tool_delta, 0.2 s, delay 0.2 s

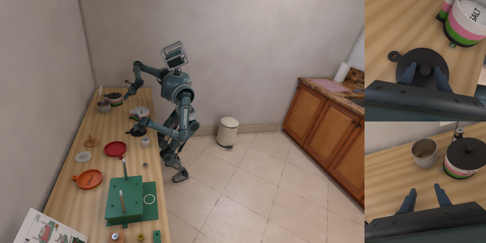R -470 833 1616, -65 75 -12, -18 0 98, 46. L -297 945 1294, -38 74 55, 83 0 56, 46. Base. Camera 1769, 4 55 84, 100 -7 0

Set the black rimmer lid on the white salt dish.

R532585516500505500500 L500500500
